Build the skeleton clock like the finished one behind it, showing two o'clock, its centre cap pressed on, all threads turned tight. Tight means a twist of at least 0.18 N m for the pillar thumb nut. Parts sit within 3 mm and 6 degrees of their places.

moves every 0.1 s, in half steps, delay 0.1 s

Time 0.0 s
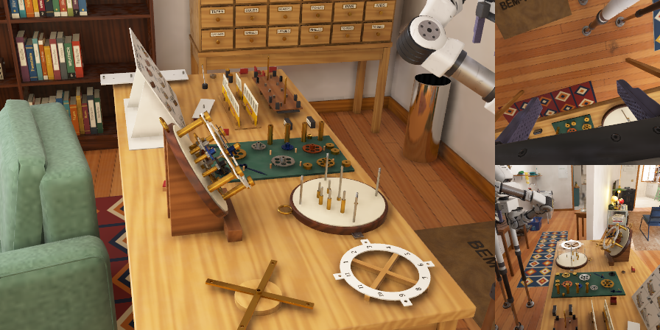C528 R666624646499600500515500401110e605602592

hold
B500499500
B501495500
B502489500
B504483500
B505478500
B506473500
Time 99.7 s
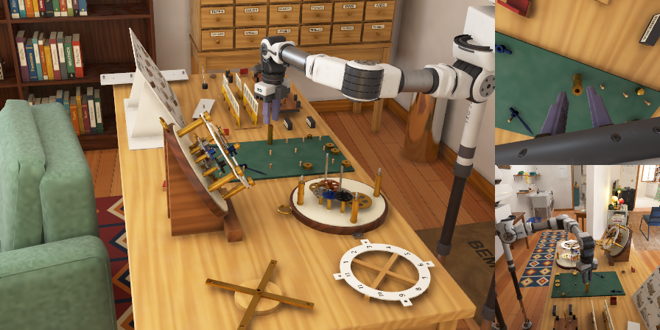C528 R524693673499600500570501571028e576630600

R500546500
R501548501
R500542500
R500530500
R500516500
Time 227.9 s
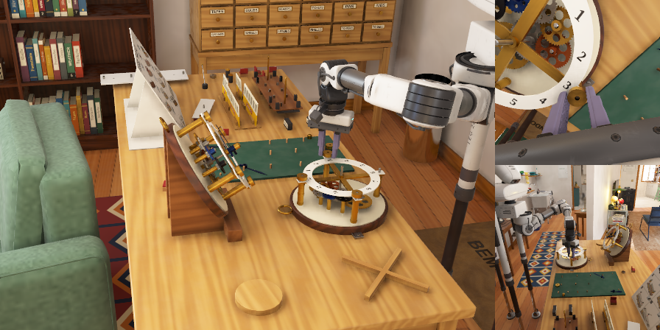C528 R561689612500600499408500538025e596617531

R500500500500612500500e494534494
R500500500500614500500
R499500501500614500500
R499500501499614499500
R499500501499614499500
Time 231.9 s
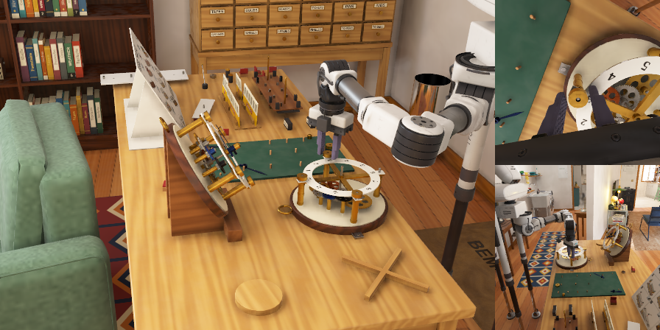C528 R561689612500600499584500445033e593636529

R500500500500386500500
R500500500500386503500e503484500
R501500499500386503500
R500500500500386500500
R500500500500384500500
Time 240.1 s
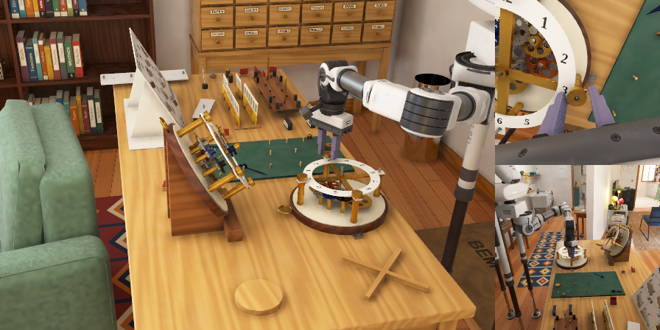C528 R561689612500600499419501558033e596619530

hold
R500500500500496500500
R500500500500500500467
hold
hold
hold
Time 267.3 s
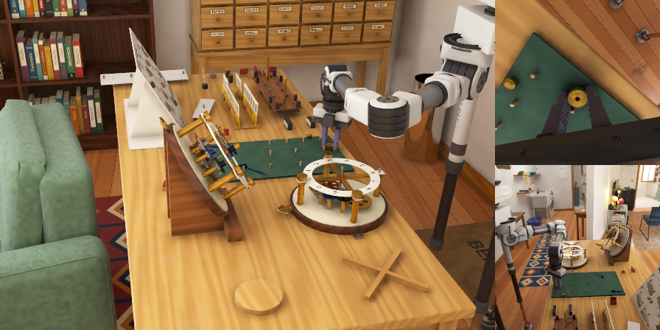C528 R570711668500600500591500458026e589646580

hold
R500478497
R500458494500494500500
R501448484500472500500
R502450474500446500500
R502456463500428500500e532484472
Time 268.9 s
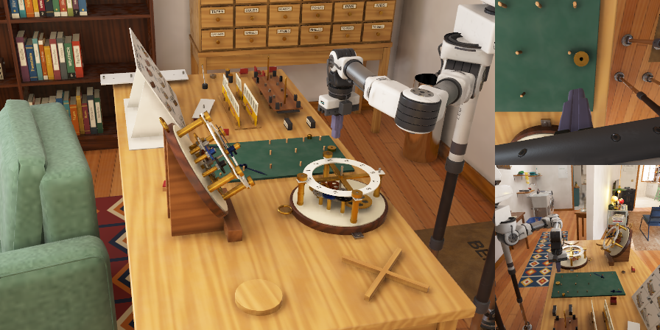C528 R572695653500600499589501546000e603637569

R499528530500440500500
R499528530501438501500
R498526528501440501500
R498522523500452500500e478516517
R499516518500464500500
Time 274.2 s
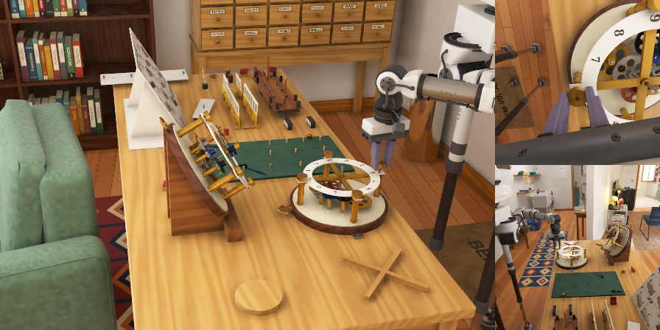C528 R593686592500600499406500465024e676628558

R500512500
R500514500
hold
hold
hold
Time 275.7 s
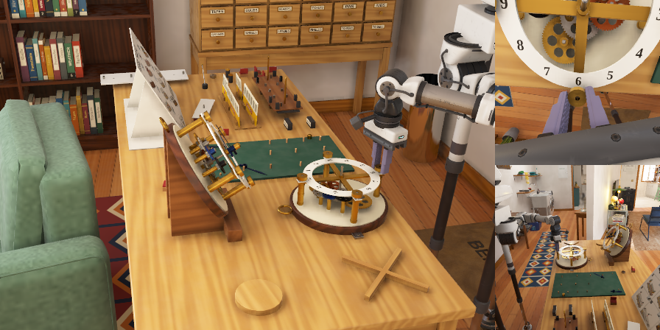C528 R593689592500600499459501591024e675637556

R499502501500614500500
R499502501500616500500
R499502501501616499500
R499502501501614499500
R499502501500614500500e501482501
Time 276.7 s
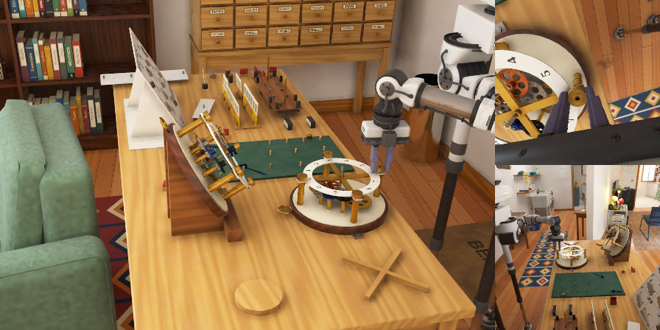C528 R593689592500600499600500498024e674641556

R500502503500614497500e499486499
R500502503501614499500e499476501
R500502503501614499500
R500502503501614499500
R500502503501616499500
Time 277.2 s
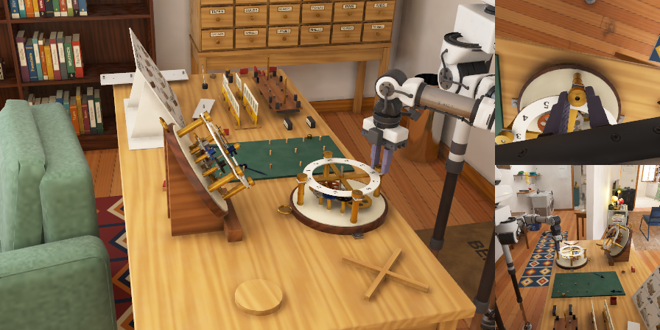C528 R593689592500600499552499415024e674640556

R501502501500608500510
R501502501500570500509
hold
hold
R500500500500492500500
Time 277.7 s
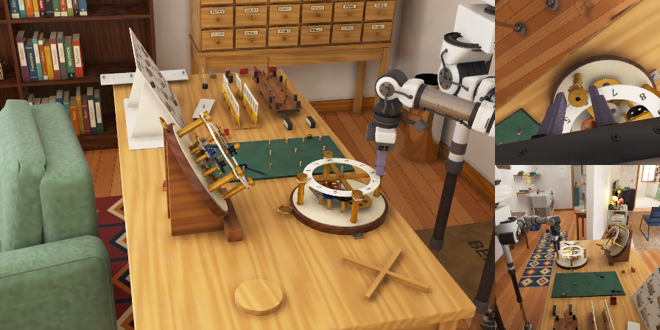C528 R593689592500600499483499401034e674644556

R500500500500454500500
R500500500500412500500
R500500500500388500500
R500500500500382500500
R500500500500382500500
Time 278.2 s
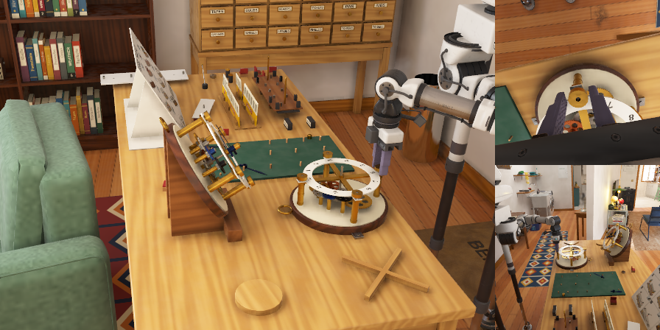C528 R593689592500600499534499406033e674641556

R500500500500382500500
R500500500500382500500
R500500500500382500500
R500500500500382500500e501486501
R500500500499382501500
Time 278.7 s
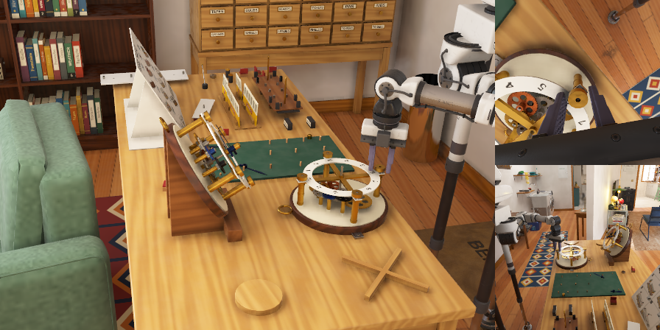C528 R593689592501600499598499482033e675635557

R500500500499382501500
R500500500500382500500
R500500500501382501500
R499500499500382500500
R500500500500382500500
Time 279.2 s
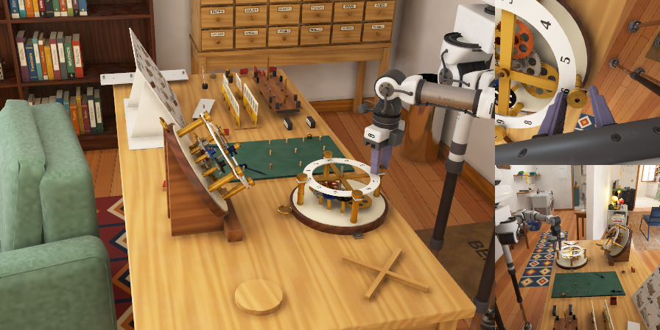C528 R593689592500600499564500577033e675630557

R500500500499382501500
R500500500499382501500e504480504
R500500500500384500500
R500500500500384500500
R500500500500382500500
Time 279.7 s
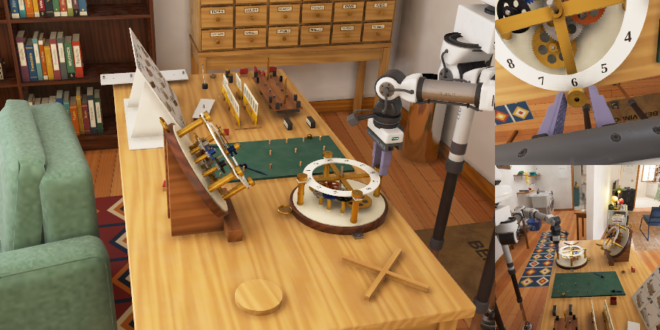C528 R593689592500600499466501594033e675624558

R500500500499382501500
R500500500499382501500
R500500500500382500500
R500500500500382500500e500480506
R500500500500382500500e504510496
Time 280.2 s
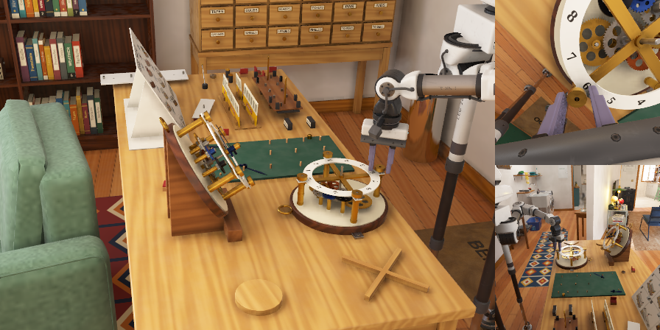C528 R593689593500600499402501518033e675615561

R500500500499390501500
R500500500500428500500
hold
hold
R499500499500500500467
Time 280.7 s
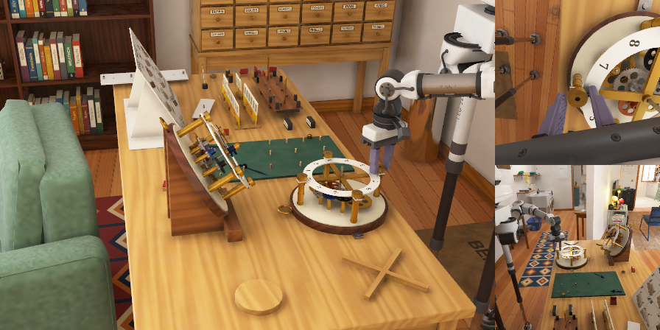C528 R593689593501600499415500447033e675614561

hold
hold
hold
hold
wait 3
R500500500500546500500e504520493
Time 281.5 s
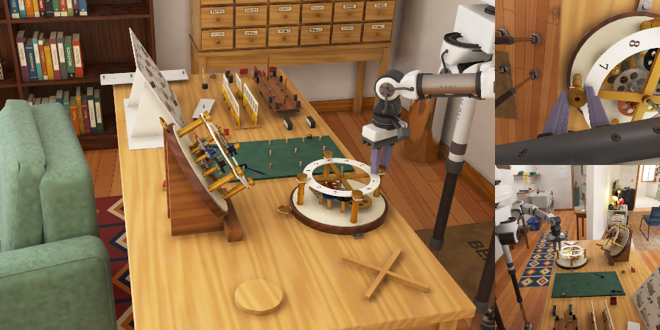C528 R593689592501600499415500447024e675614561

R500500500500592500500
R500500500500616500500
R500500500500618500500
R500500500500618500500
R500498500500616500500
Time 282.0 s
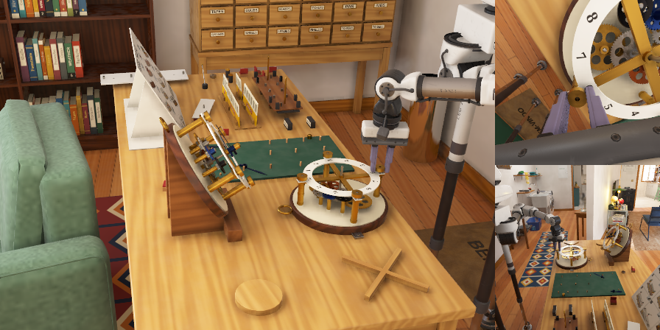C528 R593689592500600499401501517024e675620559

R500498500501616499500e500536492
R500498500501618499500
R499498501500618500500
R499500501500618500500
R499498501500618500500
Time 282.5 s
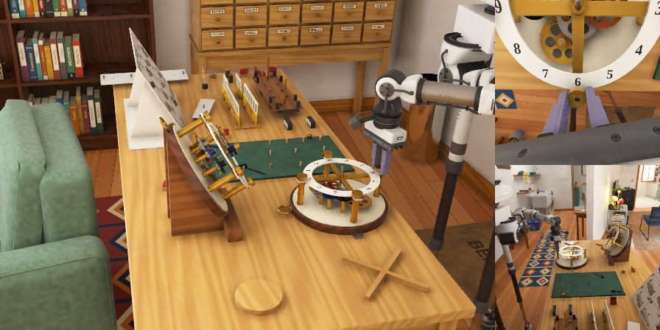C528 R593689592500600499474501597024e675629557

R499498501500618500500
R499498501501616499500
R499498501501616499500
R499498501501618499500
R499498501501618499500
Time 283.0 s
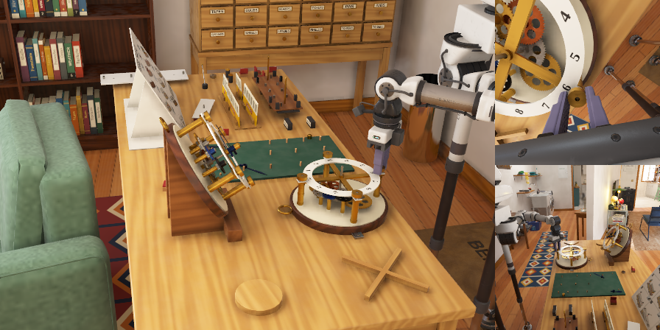C528 R593689592500600499570501571024e675635557

R499498501501618499500
R500498503501618499500
R500498503501618499500e494528497
R500498503501616499500
R500498503501616499500
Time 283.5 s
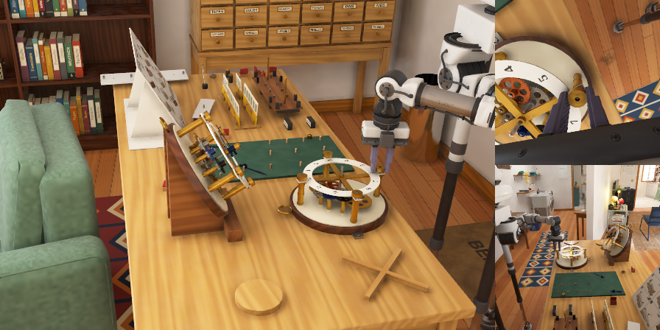C528 R593689592500600499597500475024e674641556

R500498503501618499500
R500498503501618499500
R500498503501618499500
R500498503501618499500e499472501
R500498503501610499510
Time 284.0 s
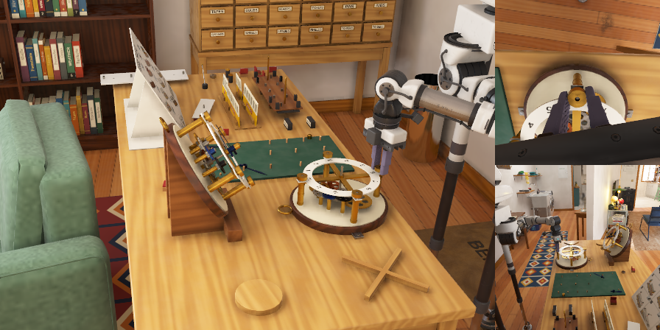C528 R593689592500600499538499407024e674644556

R501498501500570500509
R501498501500528500500
hold
R500500500501492499500
R500500500500456500500
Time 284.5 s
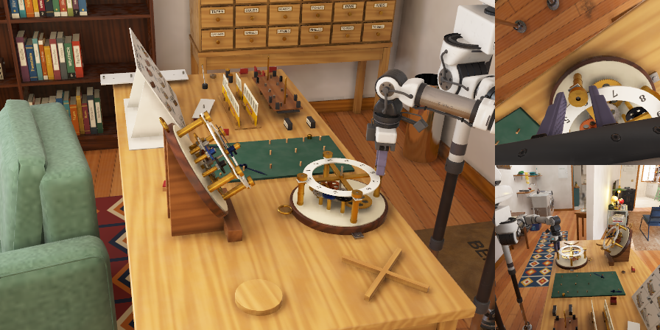C528 R593689592500600499486499401033e674641556

R500500500500416500500
R500500500500392500500
R500500500500388500500
R500500500500388500500
R500500500500388500500
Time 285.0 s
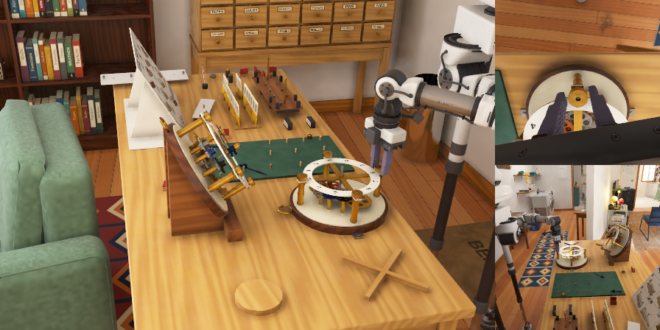C528 R593689592500600499553499415033e675637556

R500500500500388500500
R500500500500388500500
R500500500500388500500e501484501
R500500500499386501500
R500500500499388501500
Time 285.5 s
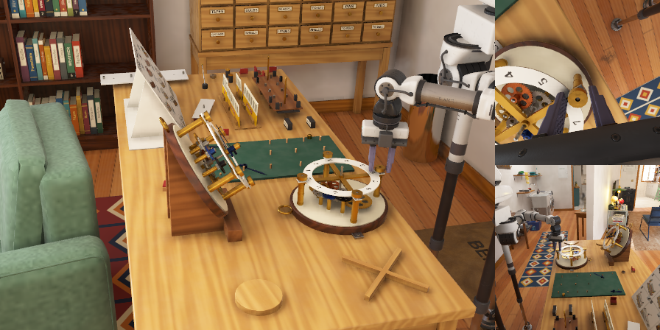C528 R593689592501600499600499498033e675632557

R500500500500388500500
R500498500500388500500
R500500500500388500500
R500500500499388501500
R500500500499388501500
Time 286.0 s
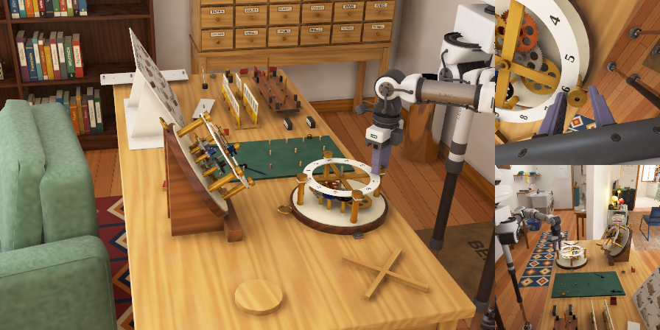C528 R593689592501600499556500583033e675625558

R500500500499388501500
R500500500501388501500
R500500500501388501500e502478507
R500500500500388500500
R500500500500388500500
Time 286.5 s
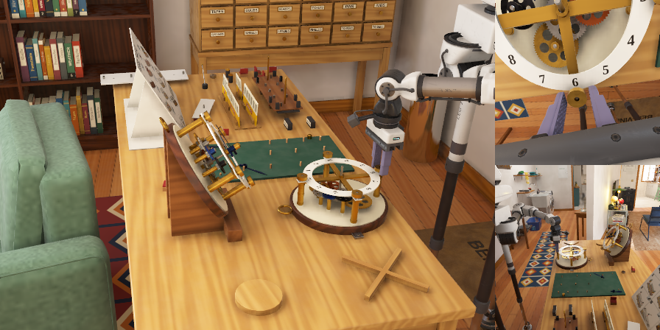C528 R593689593500600499461501592033e675618560

R500498500499388501500e497478509
R501498499499388501500e503506500
R500500500500388500500
R500502500500388500500e497488503
R500500500500388500500e500506497
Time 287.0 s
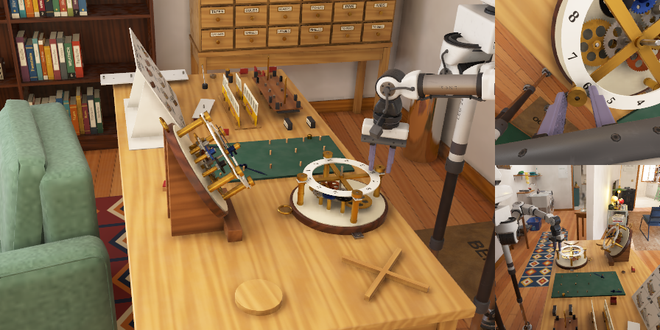C528 R593689592500600499401500517033e675615561

R500500500500388500500e501512496
R500500500500394500500
R500500500500432500500
R500500500500472500500
hold
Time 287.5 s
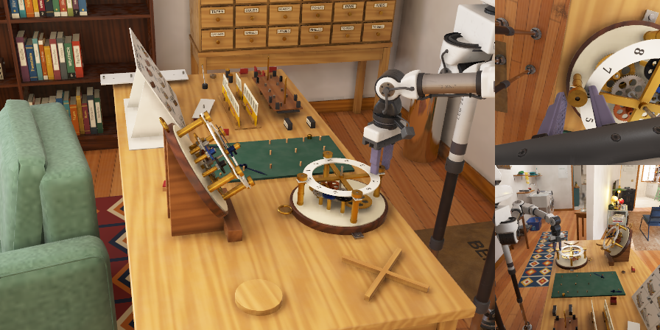C528 R593689593501600499424500435033e675613561

R500500500500500500467
hold
hold
hold
R500500500
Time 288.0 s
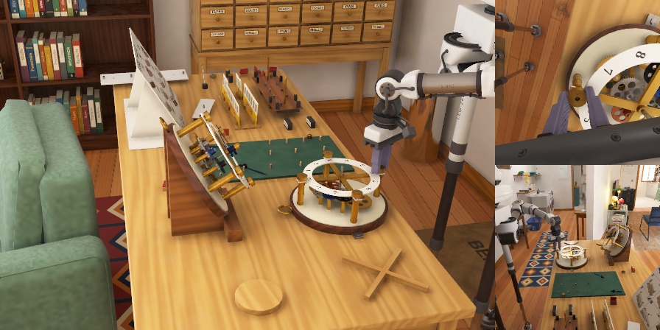C528 R593689592500600499426500433024e675613562

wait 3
R500500500500544500500
R500500500500588500500
R500500500500612500500e503536489
R500500500500612500500
R500500500500612500500
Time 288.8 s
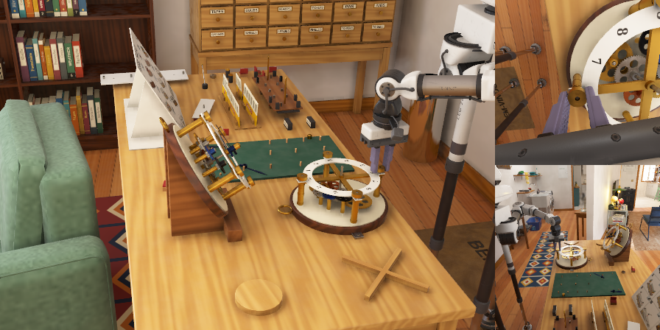C528 R593689592500600499403500476024e675617560

R500500500500612500500
R500500500500612500500
R500500500500612500500e497532494
R500500500501612499500
R500500500501612499500
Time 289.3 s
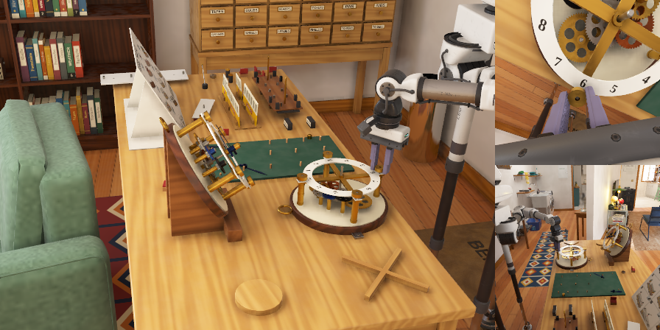C528 R593689592500600499427501568024e676625558

R499500501500612500500
R499500501500614500500
R499500501500614500500
R499500501500612500500
R499500501500612500500
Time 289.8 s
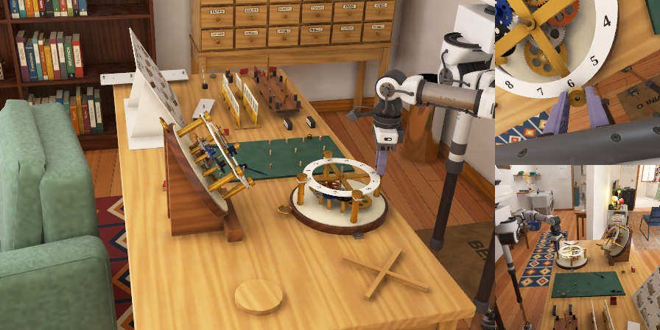C528 R593689592500600499528501596024e675632557

R499500501500612500500e494524497
R499500501500612500500
R499500501500612500500
R499500501500612500500
R500500503500612500500
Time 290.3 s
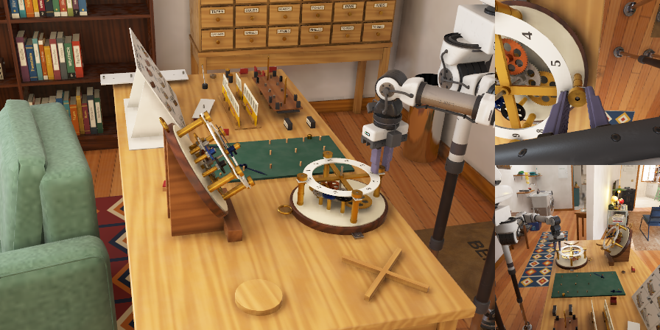C528 R593689592500600499596500529024e675638556

R500500503500614500500
R500500503499614499500
R500500503499612499500
R500500503501612499500
R500500503501612499500
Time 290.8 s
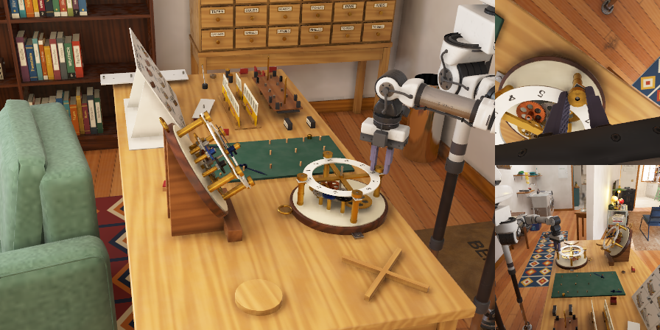C528 R593689592500600499582499443024e674641556

R500500503501612499500e500488500
R500500503501612499500
R501500501501606499510e500494500
R501500501499568499509
R501500501500528500500
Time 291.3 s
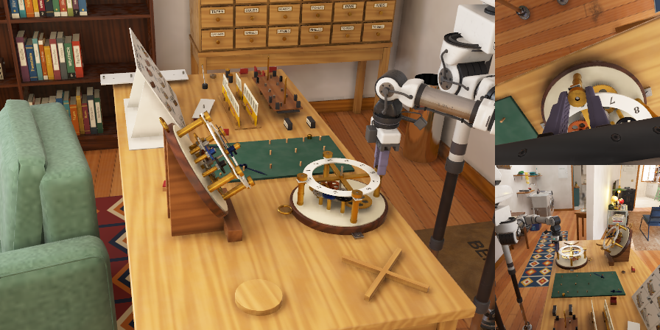C528 R593689592500600499499499400024e674641556

hold
hold
hold
R500500500499492499500
R500500500500452500500
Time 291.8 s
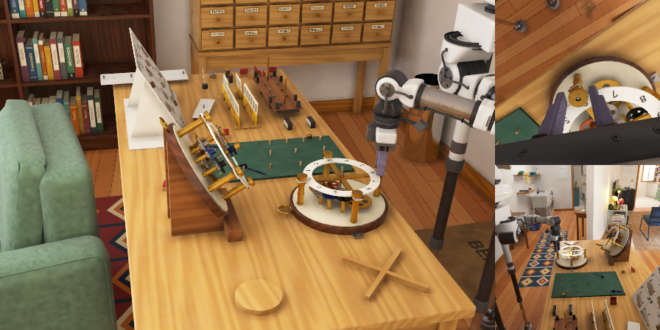C528 R593689592500600499486499401033e674641556

R500500500500410500500
R500500500500388500500
R500500500500384500500
R500500500500382500500
R500498500500382500500
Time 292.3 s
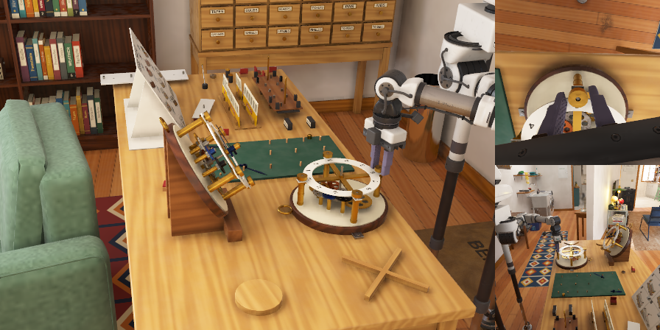C528 R593689592501600499556499417033e674638556

R499498499499382501500
R499500499499382501500
R500500500500382500500
R500500500501382501500
R500500500501382501500
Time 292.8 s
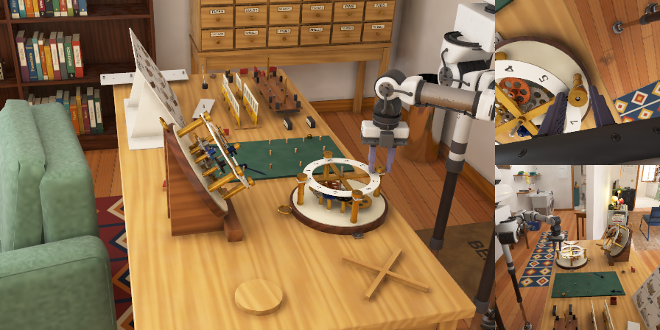C528 R593689592501600499600499507033e675632557

R500500500500382500500
R500500500500382500500
R500500500499382501500
R500500500499382501500
R500500500500382500500
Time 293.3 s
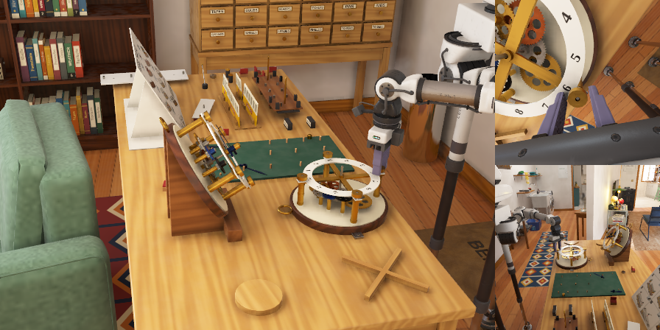C528 R593689592500600499544501590033e675625558

R500500500500382500500
R500500500500382500500
R500500500500382500500
R500500500499382501500
R500498500499382501500
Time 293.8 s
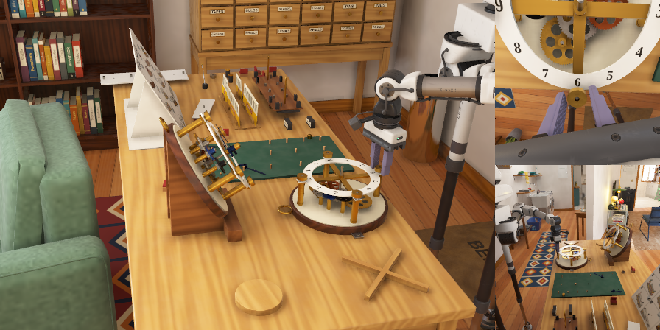C528 R593689592501600500444501583033e675617560

R500498500500384500500e501504501
R500500500500384500500e503516497
R500502500500382500500
R500500500499382501500e501492501
R500500500499390501500e501510496
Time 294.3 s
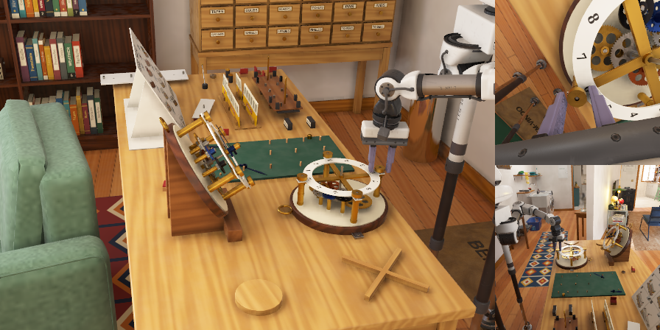C528 R593689592501600499400501493033e675614561

R500500500500428500500
hold
hold
R500500500500500500467
hold
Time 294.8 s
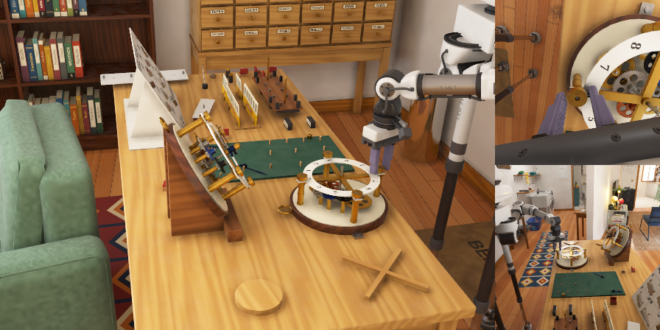C528 R593689592501600499417500444033e675615561

hold
hold
hold
hold
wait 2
R500500500500544500500
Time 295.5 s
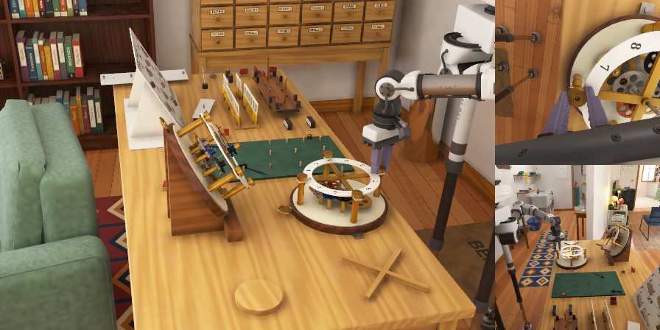C528 R593689592501600499417500444024e675615561

R500500500500586500500
R500500500500608500500
R500500500500610500500
R500500500501610499500e500534492
R500500500501608499500
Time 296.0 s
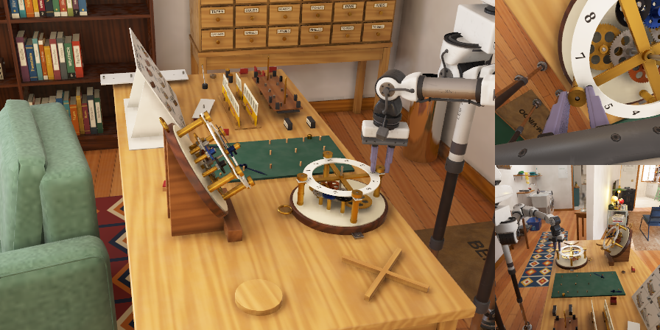C528 R593689592500600499402500518024e676620559

R500500500501610499500
R500500500500610500500
R500500500500610500500
R499500501500610500500
R499500501500610500500
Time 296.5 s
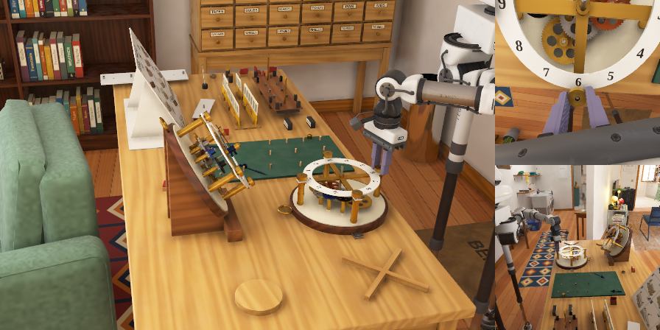C528 R593689592500600499468501595024e676628558

R499500501501610499500
R499500501501610499500
R499500501500610500500
R499498501500610500500e496528496
R499498501500610500500
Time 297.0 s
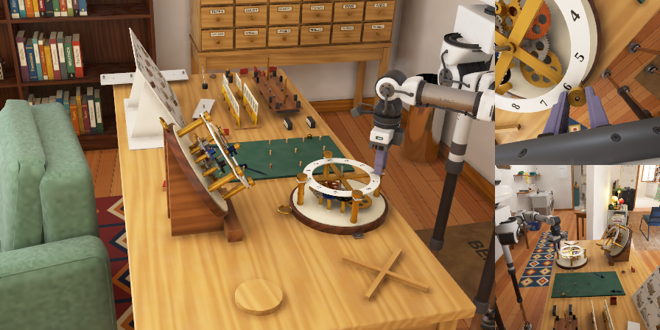C528 R593689592500600499553501585024e675633557

R499498501500610500500
R499498501501608499500
R499498501501608499500
R500498503500610500500
R500498503500610500500
